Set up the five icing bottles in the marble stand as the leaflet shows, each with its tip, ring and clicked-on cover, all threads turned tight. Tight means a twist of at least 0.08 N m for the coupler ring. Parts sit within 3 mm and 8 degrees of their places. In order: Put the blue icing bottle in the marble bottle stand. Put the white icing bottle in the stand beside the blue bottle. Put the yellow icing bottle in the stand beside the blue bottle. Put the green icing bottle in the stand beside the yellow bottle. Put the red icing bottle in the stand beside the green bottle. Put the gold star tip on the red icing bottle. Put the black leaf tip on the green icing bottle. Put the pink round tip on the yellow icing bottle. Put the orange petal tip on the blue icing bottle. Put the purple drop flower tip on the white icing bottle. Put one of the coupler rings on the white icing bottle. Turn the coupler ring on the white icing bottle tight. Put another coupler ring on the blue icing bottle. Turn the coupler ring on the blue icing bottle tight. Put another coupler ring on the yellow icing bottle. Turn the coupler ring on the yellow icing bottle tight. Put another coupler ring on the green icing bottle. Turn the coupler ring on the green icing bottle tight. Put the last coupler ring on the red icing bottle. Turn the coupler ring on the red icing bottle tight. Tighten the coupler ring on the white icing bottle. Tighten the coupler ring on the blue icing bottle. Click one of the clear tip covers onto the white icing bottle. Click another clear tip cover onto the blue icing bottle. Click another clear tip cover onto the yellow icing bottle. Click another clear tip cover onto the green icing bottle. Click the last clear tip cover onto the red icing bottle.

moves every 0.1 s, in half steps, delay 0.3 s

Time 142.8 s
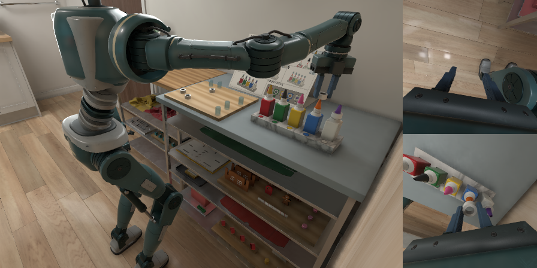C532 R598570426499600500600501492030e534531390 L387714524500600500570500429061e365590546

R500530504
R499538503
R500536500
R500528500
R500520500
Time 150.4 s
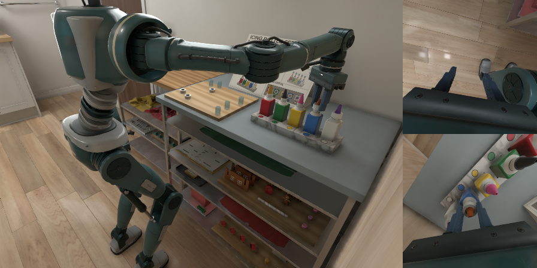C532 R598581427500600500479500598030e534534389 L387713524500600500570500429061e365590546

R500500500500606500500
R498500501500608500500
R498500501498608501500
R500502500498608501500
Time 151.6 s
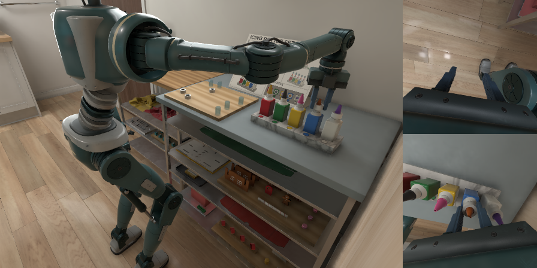C532 R598581427500600500592500460030e534534389 L387714524500600500570500429061e365590546

R500500500501606502500
R499500503500606500500e501494497
R499500503499608498500
R500500500500608500500
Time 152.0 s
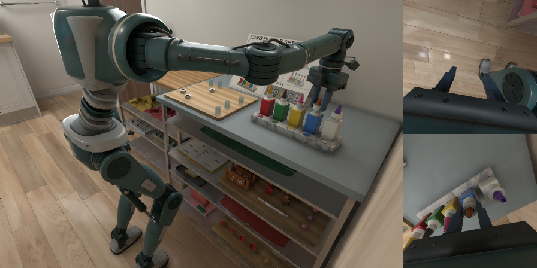C532 R598581427500600500533500406030e534535389 L387714524500600500570500429061e365590546

R500500500500608500500
R500500500500608500500
R498500501500606500500
R498500501500608500500
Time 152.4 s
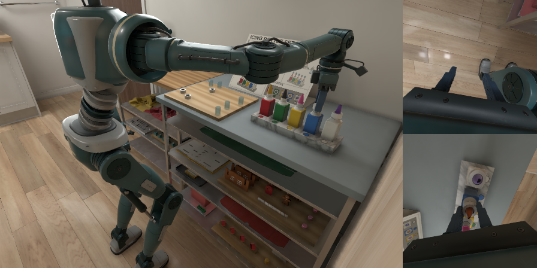C532 R598581427500600500454500411030e534535389 L387713524500600500570500429061e365590546

R500500500499608498500
R500500500500606500500
R500500500500602500500
R500500500500582500500
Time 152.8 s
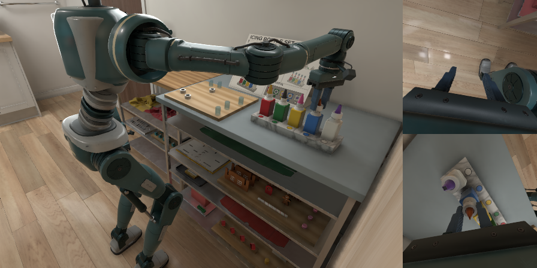C532 R598582427500600500403500474030e534535389 L387713524500600500570500429061e365590546

R498500501500554500510
R498500501500528500505
hold
hold
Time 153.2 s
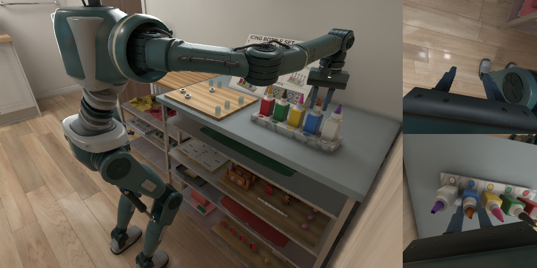C532 R598582427500600501413500550030e534536389 L387713524500600500570500429061e365590546

hold
hold
R500500500500454500500
R500500500501408502500
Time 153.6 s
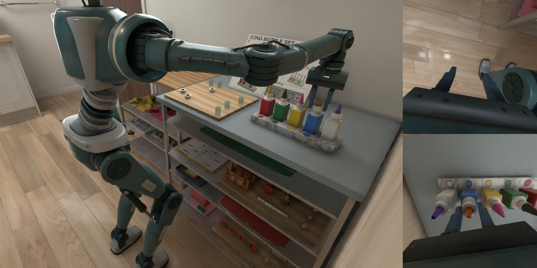C532 R598582427500600501417500556035e534536389 L387713524500600500570500429061e365590546

R500500500501394502500e500494500
R500500500500394500500
R502500499500392500500
R500500500500392500500
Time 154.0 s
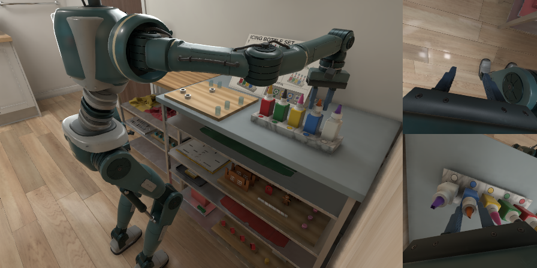C532 R598582427499600501400499505035e534535389 L387713524500600500570500429061e365590546

R500500500500392500500
R500500500501394502500
R500500500501392502500
R500500500502392499500
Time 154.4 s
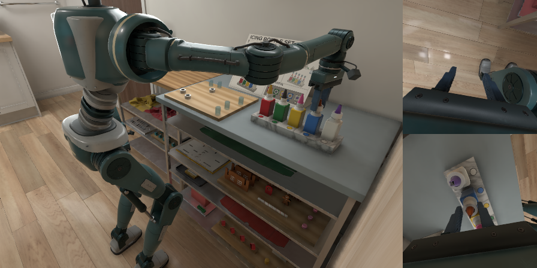C532 R598582427500600500421500438035e534535389 L387714524500600500570500429061e365590546

R500500500502394499500
R500500500501392502500
R500500500501392502500
R500500500500392500500e501494497
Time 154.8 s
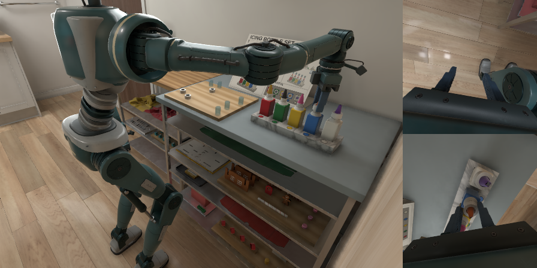C532 R598582427500600501502501400035e534535389 L387713524500600500570500429061e365590546

R500500500500392500500
R500500500501392502500
R500500500503394501500
R500500500503394501500
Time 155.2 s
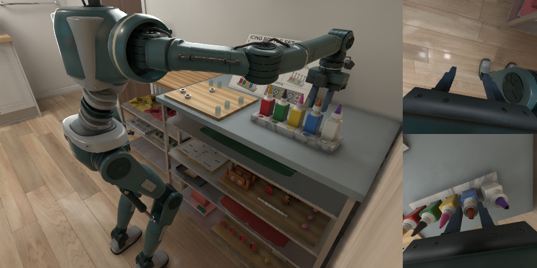C532 R598582427500600500568500427035e534535389 L387714524500600500570500429061e365590546

R500500500500392500500
R500500500500392500500
R500500500501392502500
R500500500501394502500
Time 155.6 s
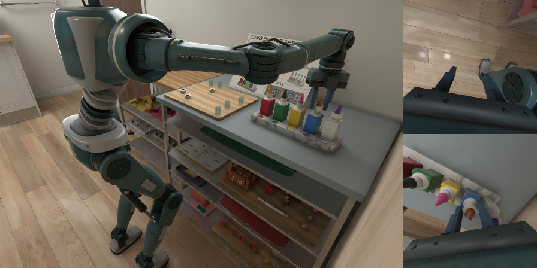C532 R598582427499600501600501499035e534535389 L387713524500600500570500429061e365590546

R500500500500394500500
R500500500500392500500
R500500500501392502500
R500500500501398502500e502494499
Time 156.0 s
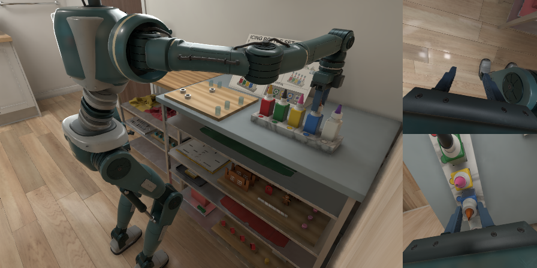C532 R598582427499600500569500573035e534535389 L387713524500600500570500429061e365590546

R500500500500420500500
R500500500500446500500
R500500500500472500500
hold
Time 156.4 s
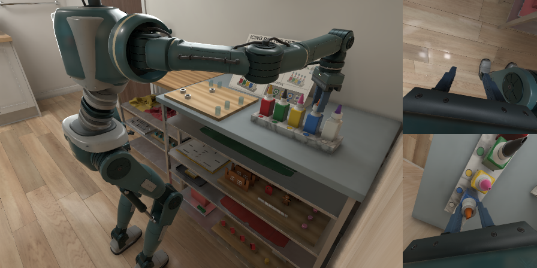C532 R598582427499600500497500600035e534534389 L387713524500600500570500429061e365590546

hold
R502500499500502500488
hold
hold
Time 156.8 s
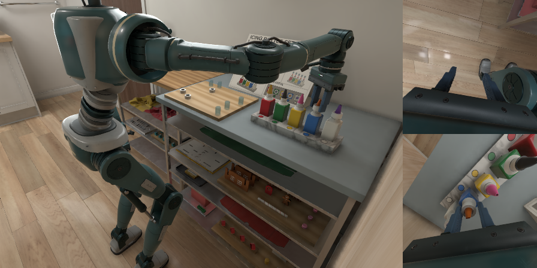C532 R598582427500600500479500598035e534534389 L387714524500600500570500429061e365590546

hold
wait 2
R498500501500544500500
R498500501500590500500
R500502500500606500500
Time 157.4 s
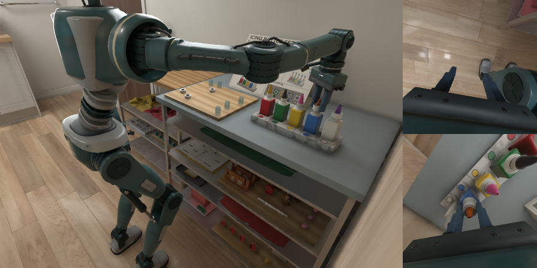C532 R598582427500600500480500598030e534534389 L387714524500600500570500429061e365590546

R500502500500608500500
R500502500500608500500
R500502500500608500500
R498502501499608498500
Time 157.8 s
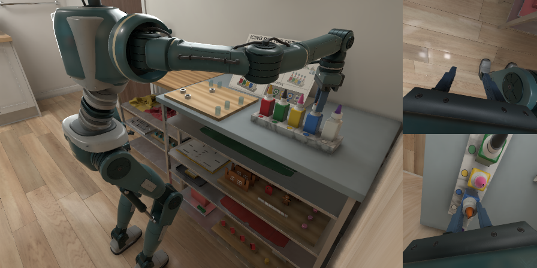C532 R598582427500600500532500595030e534534389 L387713524500600500570500429061e365590546

R498502501499608498500e501496497
R500502500500606500500
R500502500500608500500
R500502500500608500500
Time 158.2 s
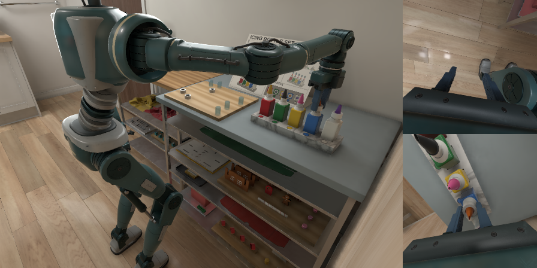C532 R598582427500600500592500540030e534535389 L387713524500600500570500429061e365590546

R500502500500608500500
R500502500500608500500
R498502501498608501500
R499502503498608501500
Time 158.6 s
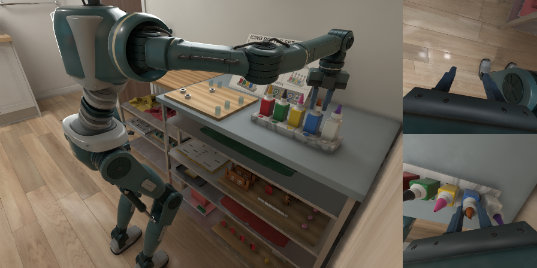C532 R598582427500600500592500460030e534535388 L387714524500600500570500429061e365590546

R499502503500608500500
R498502501500608500500e501496497
R500502500500608500500
R501500502500608500500
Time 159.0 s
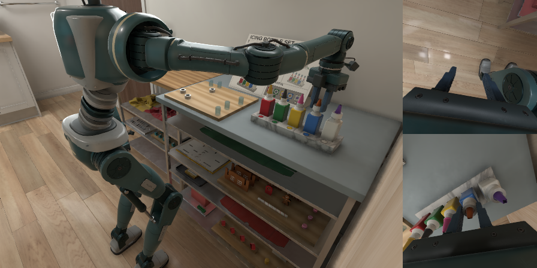C532 R598582427500600500533500406030e534535389 L387714524500600500570500429061e365590546

R501500502500608500500
R500502500501608497500
R500502500499606498500
R500500500500608500500
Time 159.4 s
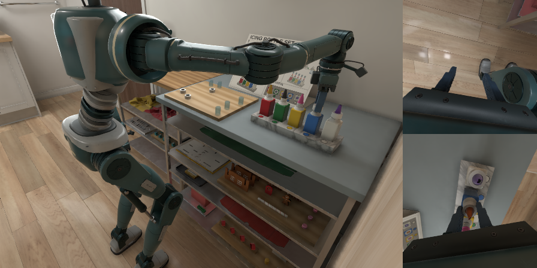C532 R598582427499600500444499417030e534535389 L387713524500600500570500429061e365590546

R500500500500608500500
R500500500500608500500
R500500500500602500500
R498500501500580500500e502496499
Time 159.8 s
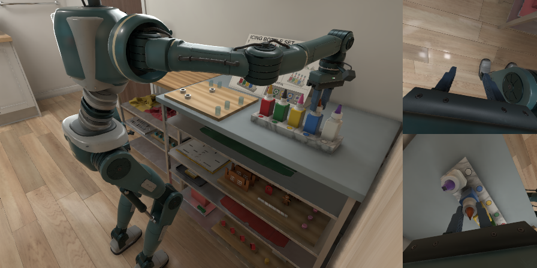C532 R598582427500600500404500474030e534535389 L387713524500600500570500429061e365590546

R498500501500554500510
R498500501500528500505
hold
hold
